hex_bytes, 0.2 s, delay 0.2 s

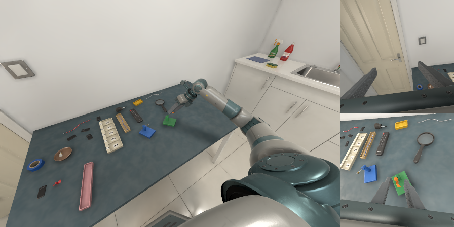R 15 517 591, -55 82 16, 69 33 65, 42. L -615 78 -22, -67 31 68, 73 11 67, 128. Base. Head -28 42. Camera 634, 0 67 74, 100 0 0

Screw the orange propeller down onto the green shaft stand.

74F7577F87F37F5707ABE800800800800800800000800800800800800
